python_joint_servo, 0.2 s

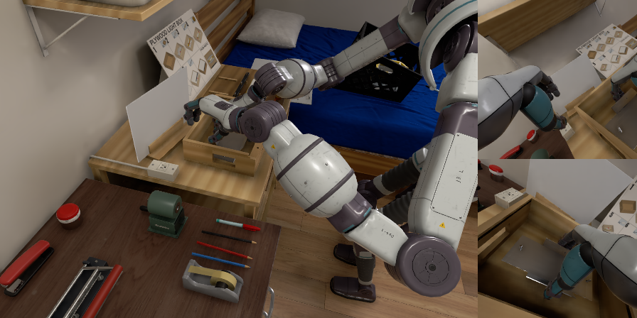R joints 63 14 -60 106 13 -94 65, 653 124 35, -4 8 -100, 100 -2 -5, 104, tips 21 -5 154, 34 123 155, 8 116 155. L joints 25 49 2 123 49 -47 6, 682 331 198, 47 -18 -86, -81 30 -50, 55, tips 21 -20 153, 30 -96 154, 6 -96 154. Torso joints 477. Base. Camera 379 1039 764, 20 -72 -66, -95 -30 4
right.servo_j([1.094, 0.246, -1.048, 1.850, 0.220, -1.633, 1.141])
right.gripper.move(0.104)
right.move_thumb(0.021, -0.005, 0.154)
right.move_index(0.034, 0.123, 0.155)
right.move_middle(0.008, 0.116, 0.155)
left.servo_j([0.437, 0.859, 0.037, 2.149, 0.860, -0.821, 0.112])
left.gripper.move(0.055)
left.move_thumb(0.021, -0.020, 0.153)
left.move_index(0.030, -0.096, 0.154)
left.move_middle(0.006, -0.096, 0.154)
torso.move(0.477)
base.move(0.000, 0.000, 0.000)

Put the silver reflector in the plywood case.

right.servo_j([1.094, 0.246, -1.049, 1.851, 0.218, -1.633, 1.142])
right.gripper.move(0.106)
right.move_thumb(0.021, -0.006, 0.154)
right.move_index(0.034, 0.124, 0.155)
right.move_middle(0.008, 0.118, 0.155)
left.move_thumb(0.022, -0.020, 0.153)
left.move_middle(0.006, -0.096, 0.155)
